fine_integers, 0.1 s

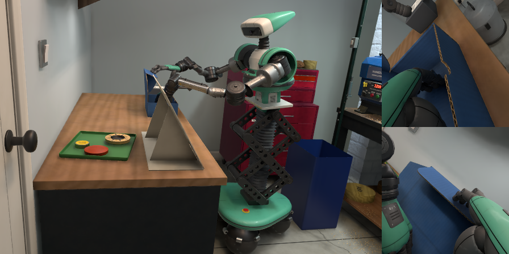R 609 -60 1006, 49 26 -83, 74 38 56, 96, tips 15 -30 111, 21 127 109, 4 131 108, -12 131 104, -28 118 91. L 601 13 854, 16 -1 -99, -13 99 -3, 96, tips 15 14 121, 21 -106 123, 4 -107 125, -12 -107 122, -28 -104 102. Base. Camera 854 1798 1303, -22 -93 -28, -98 20 8
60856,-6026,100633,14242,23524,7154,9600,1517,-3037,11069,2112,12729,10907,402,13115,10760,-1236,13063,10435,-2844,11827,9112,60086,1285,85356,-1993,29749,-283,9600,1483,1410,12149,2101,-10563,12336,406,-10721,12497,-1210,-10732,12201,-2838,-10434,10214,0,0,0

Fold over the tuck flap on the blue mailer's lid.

63058,-6046,99686,14786,24359,5795,9600,1516,-2837,11220,2117,12440,10999,426,12721,10980,-1236,13006,10489,-2863,11998,8915,60047,1275,84343,-1904,29909,72,9600,1571,952,12318,2098,-10473,12384,581,-10850,12565,-1215,-10728,12204,-2823,-10443,10289,-11,-1,-2
